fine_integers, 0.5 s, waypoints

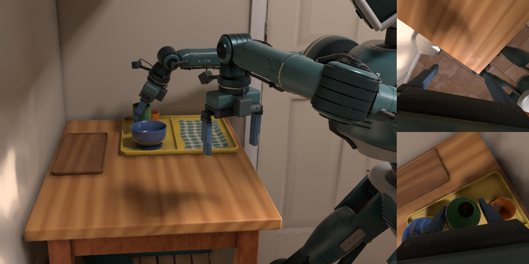R 529 -548 827, 43 -18 -88, -39 -92 0, 73. L 412 18 928, 0 -1 -100, -97 -26 0, 110. Base. Camera 747 960 1320, -25 -90 -34, -97 26 2
52888,-54753,82656,28980,-5946,7270,7297,41228,1813,92819,24861,-19105,110,11000,0,0,0

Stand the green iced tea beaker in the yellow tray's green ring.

49816,-53282,91406,29416,-4647,7398,10997,41219,1824,92829,24895,-19082,139,11000,1,-1,7
